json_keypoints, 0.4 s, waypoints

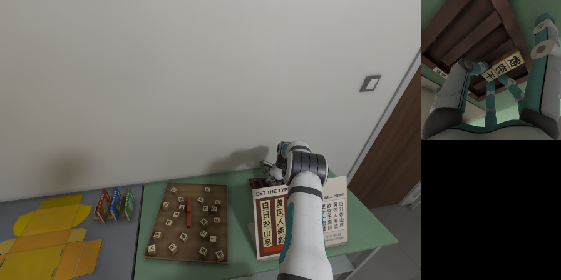R 671 -329 46, 0 0 -100, -10 -99 0, 28, tips 0 -21 147, 101 -33 138, 13 18 146, -13 18 147, -107 -35 135. Base. Camera 29 167 876, 80 -16 -58, -20 -98 0
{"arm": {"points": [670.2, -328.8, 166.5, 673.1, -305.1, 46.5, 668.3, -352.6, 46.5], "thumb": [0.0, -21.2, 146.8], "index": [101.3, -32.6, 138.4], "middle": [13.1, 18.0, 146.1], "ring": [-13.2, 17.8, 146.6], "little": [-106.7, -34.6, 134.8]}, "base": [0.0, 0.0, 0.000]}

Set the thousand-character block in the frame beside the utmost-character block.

{"arm": {"points": [670.2, -328.3, 167.4, 673.2, -304.1, 47.4, 668.3, -352.4, 47.4], "thumb": [0.0, -22.3, 146.8], "index": [101.2, -32.5, 138.5], "middle": [13.7, 18.9, 146.0], "ring": [-14.2, 17.8, 146.6], "little": [-106.9, -34.5, 134.8]}, "base": [0.1, 0.0, 0.000]}
